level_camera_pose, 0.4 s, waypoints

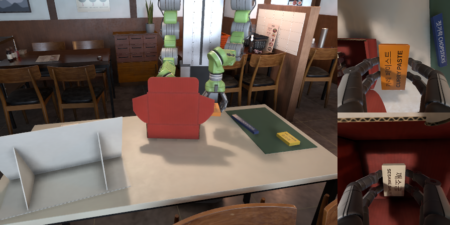R -17 600 1067, 0 100 1, 100 0 -5, 45, tips 19 -30 147, 18 31 147, -18 30 146, -18 -30 147. L 218 505 1085, 0 100 0, 100 0 -6, 55, tips 18 35 146, 18 -36 146, -18 -36 146, -18 36 146. Base. Camera 622, 0 44 90, 100 1 0
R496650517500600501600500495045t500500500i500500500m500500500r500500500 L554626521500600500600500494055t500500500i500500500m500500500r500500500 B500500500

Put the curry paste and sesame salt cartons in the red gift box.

R496652517500600500600500494048t500499500i500502500m500502500r500499500 L555626521500600500600500494040t500496499i500505499m500505499r500495499
